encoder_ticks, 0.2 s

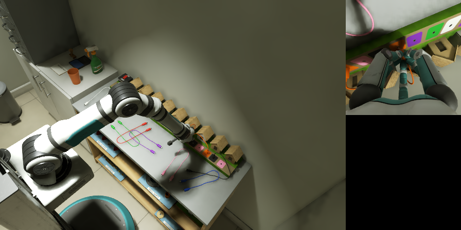R joints 23 58 90 76 24 -113, 717 -175 66, 53 20 -83, 78 29 56, 11, tips 0 -14 147, 13 -4 147, 8 11 147, -8 11 147, -13 -4 147. Torso joints 774. Base. Camera 17 -603 1203, 51 39 -77, 66 -75 6
2314,2708,3067,2907,2322,768,11,0,-14,147,13,-4,147,8,11,147,-8,11,147,-13,-4,147,774,0,0,2048

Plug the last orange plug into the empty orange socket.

2337,2718,3098,3120,2372,540,0,0,-13,147,12,-4,147,1,10,144,0,10,144,-12,-4,147,774,0,0,2048
